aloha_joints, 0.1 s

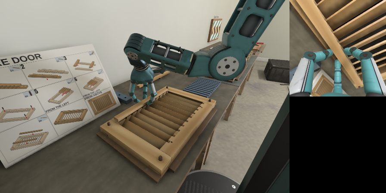R joints -10 9 97 -40 -101 -103, 434 -9 47, -3 1 -100, -22 97 1, 32, tips 0 -23 151, 24 14 153, -19 11 151. Torso joints 760. Base. Camera 214 478 357, 35 -80 -48, -92 -39 -2
[-0.169, 0.156, 1.685, -0.702, -1.762, -1.805, 0.21, 0.000, -0.023, 0.151, 0.024, 0.014, 0.153, -0.019, 0.011, 0.151, 0.760, 0.000, 0.000, 0.000]

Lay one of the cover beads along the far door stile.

[-0.172, 0.156, 1.705, -0.711, -1.778, -1.806, 0.24, 0.000, -0.026, 0.151, 0.026, 0.015, 0.152, -0.021, 0.012, 0.151, 0.760, 0.000, 0.000, 0.000]
